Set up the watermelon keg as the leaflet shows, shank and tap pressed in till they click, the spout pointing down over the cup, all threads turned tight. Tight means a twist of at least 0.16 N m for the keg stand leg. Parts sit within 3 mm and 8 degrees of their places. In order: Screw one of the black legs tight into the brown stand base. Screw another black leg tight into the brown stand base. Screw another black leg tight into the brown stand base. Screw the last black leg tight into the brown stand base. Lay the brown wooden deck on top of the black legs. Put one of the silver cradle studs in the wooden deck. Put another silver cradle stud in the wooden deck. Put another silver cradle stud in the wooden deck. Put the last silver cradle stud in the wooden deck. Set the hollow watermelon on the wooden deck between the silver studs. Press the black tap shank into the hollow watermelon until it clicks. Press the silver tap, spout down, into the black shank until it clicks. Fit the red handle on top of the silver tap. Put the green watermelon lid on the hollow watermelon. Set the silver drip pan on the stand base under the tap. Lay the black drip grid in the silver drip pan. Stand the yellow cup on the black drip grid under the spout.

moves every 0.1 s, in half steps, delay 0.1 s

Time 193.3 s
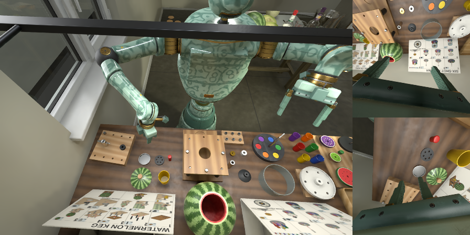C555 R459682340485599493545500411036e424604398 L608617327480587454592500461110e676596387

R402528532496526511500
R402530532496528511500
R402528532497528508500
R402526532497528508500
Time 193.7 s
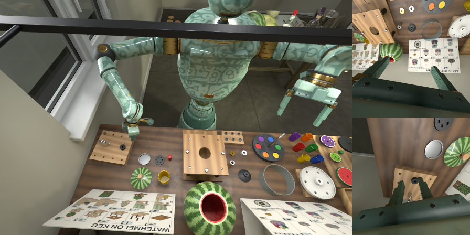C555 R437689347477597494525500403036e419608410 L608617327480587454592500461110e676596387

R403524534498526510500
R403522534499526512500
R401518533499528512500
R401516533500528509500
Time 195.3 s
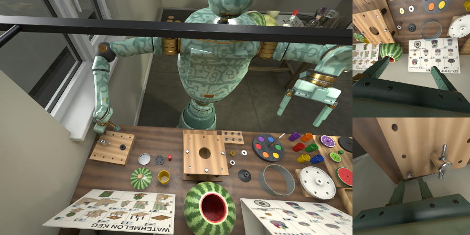C555 R393705361463593506483499401036e416613418 L608617327481587454592500461110e676596387

R500522500
R501510502e501510497
Re500506504
hold
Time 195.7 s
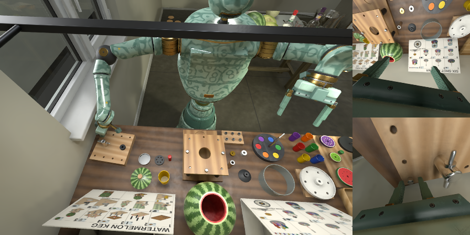C555 R393708361463593506483499401036e417615417 L608617327480587454592500461110e676596387

R500500500
R500500500500500500473
hold
hold
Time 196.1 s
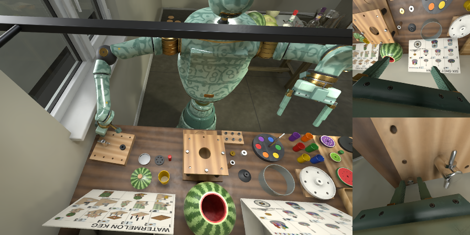C555 R393708361463593506483499401014e417615417 L608617327480587454592500461110e676596387

hold
hold
R500498500500500500495
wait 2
R500480500
R506462499500498500500
R533452496500490500500
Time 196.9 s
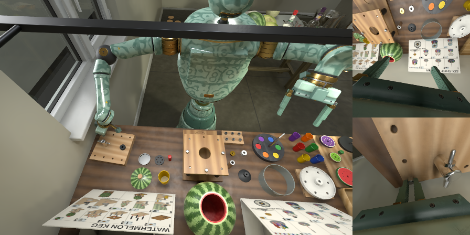C555 R393705361463593506484499401014e416613419 L608617327481587454592500461110e676596387

R560450492500480500500
R581456489500472500500
R593464488500468500500
R600468487500468500500
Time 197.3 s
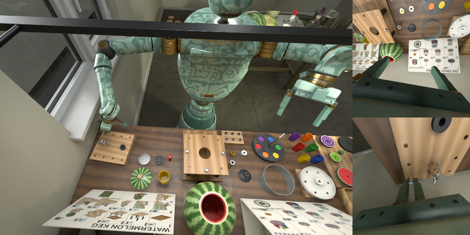C555 R407695359462593499501499400014e415611424 L608617327480587454592500461110e676596387

R599468485502466499500
R599468485502466499500
R600468487499466498500
R598468488499466498500
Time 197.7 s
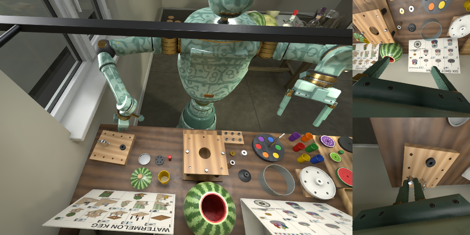C555 R429688356463592489526499404014e416610420 L608617327481587454592500461110e676596387

R598468488502466499500e512484455
R600470487502468499500
R599470485500468500500
R600468487500466500500
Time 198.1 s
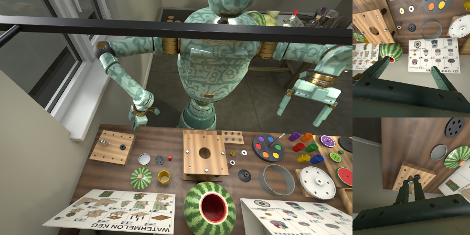C555 R451681353467592481550499413014e419607409 L608617327481587454592500461110e676596387

R598468488502466499500
R598470488501466497500
R600470487499466498500
R600470487500466500500
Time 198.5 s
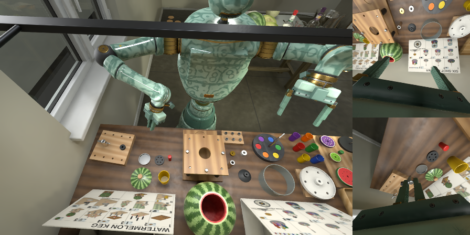C555 R473675351474593473571499429014e426603395 L608617327481587454592500461110e676596387

R600472487500466500500
R602480488499466498500
R602490488499466498500
R602500488502466499500
